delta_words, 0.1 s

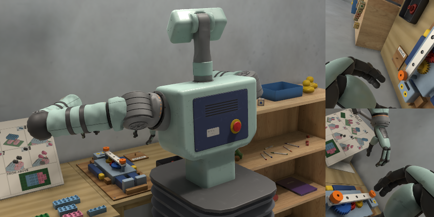R -94 567 1606, -42 90 14, -82 -44 38, 44, tips 12 11 104, 20 67 106, 6 68 105. L -314 562 1661, -21 90 39, -77 10 -63, 44, tips 13 -11 105, 20 -68 105, 6 -67 105. Base. Camera 754, 0 27 96, 100 2 0

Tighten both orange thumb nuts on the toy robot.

done
